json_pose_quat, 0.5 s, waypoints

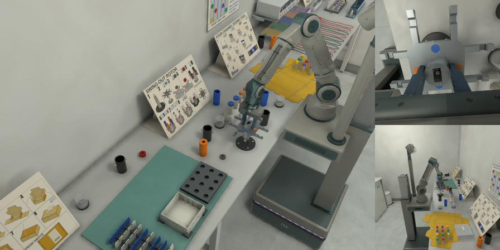R 312 343 940, 1 1 -100, 100 0 1, 41. Base. Camera -140 1497 2083, 42 -59 -69, -82 -58 -1
{"arm": {"position": [0.312, 0.343, 0.940], "rotation": [0.001, -0.706, -0.708, -0.005], "gripper": 0.041}, "base": [0.000, 0.000, 0.000]}

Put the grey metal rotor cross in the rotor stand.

{"arm": {"position": [0.312, 0.343, 0.916], "rotation": [0.002, -0.707, -0.707, -0.006], "gripper": 0.033}}
